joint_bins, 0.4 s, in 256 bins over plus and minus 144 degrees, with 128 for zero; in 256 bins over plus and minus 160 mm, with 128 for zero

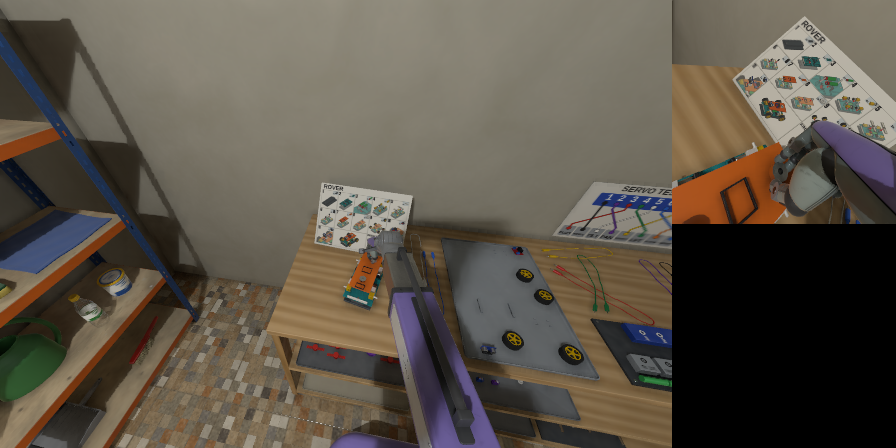R joints -11 83 117 5 -46 -8, 735 154 913, -1 0 -100, 96 28 -1, 18, tips 14 31 122, 24 65 123, 6 63 123, -8 29 66, -17 31 57. Torso joints 691. Base. Camera 40 186 1680, 75 13 -65, 17 -99 0

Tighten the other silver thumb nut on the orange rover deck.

121 128 150 100 113 182 9 128 128 128 128 128 128 128 128 128 128 128 127 128 128 128 128 128 128 128
